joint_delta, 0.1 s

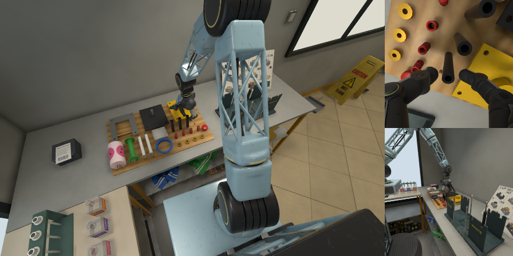R joints 10 36 11 114 -13 32 -16, 658 -13 114, 0 0 -100, 90 44 0, 33, tips 0 -30 175, 30 122 159, 0 27 178, -30 122 159. Torso joints 545. Base. Head -19 53. Camera 10 179 888, 57 -20 -80, -33 -94 0

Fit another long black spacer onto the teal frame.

R500500500500500500500494t500504500i500502498m500495500r500502498
